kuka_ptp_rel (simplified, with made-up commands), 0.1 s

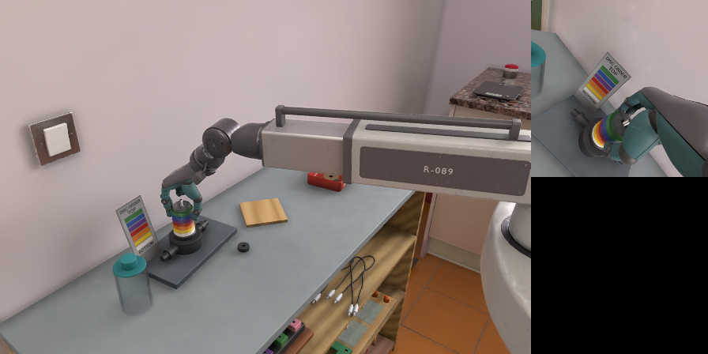R joints 4 86 141 1 -49 -2, 779 -40 969, 0 -1 -100, 100 -5 0, 45, tips 16 15 122, 24 76 123, 6 74 123, -8 29 65, -17 31 56. Torso joints 713. Base. Camera 328 713 1535, 27 -83 -48, -95 -31 -1

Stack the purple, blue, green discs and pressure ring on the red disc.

PTP_REL {A1 0.03, A2 0.05, A3 0.1, A4 0.02, A5 -0.04, A6 -0.04}
GRIP(52.0)
SET_thumb({thumb_x -0.7, thumb_y -5.0, thumb_z 0.1})
SET_index({index_x -0.9, index_y 5.3, index_z 0.0})
SET_middle({middle_x 0.0, middle_y 4.3, middle_z 0.1})
